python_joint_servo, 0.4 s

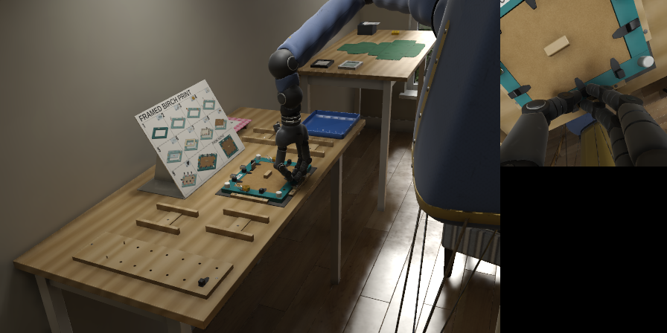R joints 96 66 -123 126 -66 -14 -80, 516 -407 41, -1 0 -100, -69 -72 1, 1, tips 0 -14 176, 15 13 178, -15 5 176. Torso joints 819. Base. Camera 228 1042 773, 26 -87 -43, -96 -26 -6
arm.servo_j([1.676, 1.161, -2.154, 2.201, -1.154, -0.239, -1.397])
arm.gripper.move(0.001)
arm.move_thumb(0.000, -0.014, 0.176)
arm.move_index(0.015, 0.013, 0.178)
arm.move_middle(-0.015, 0.005, 0.176)
torso.move(0.819)
base.move(0.000, 0.000, 0.000)

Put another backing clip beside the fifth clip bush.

arm.servo_j([1.675, 1.159, -2.153, 2.200, -1.153, -0.238, -1.396])
arm.gripper.move(0.005)
arm.move_thumb(0.000, -0.019, 0.177)
arm.move_index(0.015, 0.012, 0.178)
arm.move_middle(-0.015, 0.004, 0.176)
